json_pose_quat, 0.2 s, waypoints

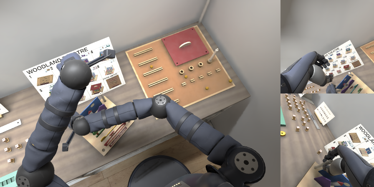R 581 191 120, 2 0 -100, 90 43 2, 5, tips 15 37 124, 24 55 126, 6 57 126, -10 43 56, -22 42 50. L 610 25 446, 0 0 -100, -100 0 0, 30, tips 15 -24 124, 21 -69 126, 4 -69 125, -12 -70 122, -27 -72 109. Base. Camera 249 27 1083, 28 -19 -94, -56 -83 0
{"right": {"position": [0.581, 0.191, 0.120], "rotation": [0.007, 0.532, 0.847, 0.006], "gripper": 0.005, "thumb": [0.015, 0.037, 0.124], "index": [0.024, 0.055, 0.126], "middle": [0.006, 0.057, 0.126], "ring": [-0.010, 0.043, 0.056], "little": [-0.022, 0.042, 0.050]}, "left": {"position": [0.610, 0.025, 0.446], "rotation": [0.000, 0.707, -0.707, 0.000], "gripper": 0.030, "thumb": [0.015, -0.024, 0.124], "index": [0.021, -0.069, 0.126], "middle": [0.004, -0.069, 0.125], "ring": [-0.012, -0.070, 0.122], "little": [-0.027, -0.072, 0.109]}, "base": [0.000, 0.000, 0.000]}

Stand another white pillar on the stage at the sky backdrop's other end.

{"right": {"position": [0.582, 0.191, 0.121], "gripper": 0.000, "thumb": [0.015, 0.048, 0.121], "index": [0.022, 0.049, 0.123], "middle": [0.006, 0.050, 0.122], "little": [-0.021, 0.041, 0.051]}, "left": {"gripper": 0.029}}
